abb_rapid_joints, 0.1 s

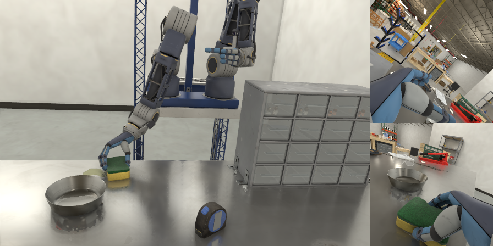R joints -6 58 -22 121 24 -44 62, 713 -313 22, 59 3 -81, 24 -96 14, 50, tips 14 7 105, 18 69 105, 3 69 105, -11 66 103. L joints 22 15 24 142 -38 -70 102, 641 -14 381, 28 -96 7, -96 -28 1, 81, tips 13 10 103, 18 -89 104, 3 -89 105, -11 -90 102. Torso joints 633. Camera 1510 -231 437, -94 15 -31, 13 99 7
T_ROB_R: MoveAbsJ [-5.7,58.1,-21.6,120.9,24.3,-43.9,62.5], vmax, fine, tool0;
T_ROB_R: g_MoveTo 49.5;
T_ROB_R: Set_thumb [13.7,6.9,104.6];
T_ROB_R: Set_index [17.5,69.2,105.4];
T_ROB_R: Set_middle [3.3,68.7,105.0];
T_ROB_R: Set_ring [-10.7,65.7,102.7];
T_ROB_L: MoveAbsJ [21.7,14.8,23.9,142.5,-37.7,-70.2,102.3], vmax, fine, tool0;
T_ROB_L: g_MoveTo 80.6;
T_ROB_L: Set_thumb [12.6,10.3,103.3];
T_ROB_L: Set_index [17.8,-89.0,104.3];
T_ROB_L: Set_middle [3.3,-89.5,105.3];
T_ROB_L: Set_ring [-10.6,-90.1,102.1];
Set_torso [632.7];

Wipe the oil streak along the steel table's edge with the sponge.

T_ROB_R: MoveAbsJ [-2.7,58.4,-21.7,120.0,21.0,-44.1,63.1], vmax, fine, tool0;
T_ROB_R: g_MoveTo 34.6;
T_ROB_R: Set_thumb [13.0,12.3,103.8];
T_ROB_R: Set_index [17.5,68.0,104.7];
T_ROB_R: Set_middle [3.3,67.6,104.9];
T_ROB_R: Set_ring [-10.6,64.1,102.6];
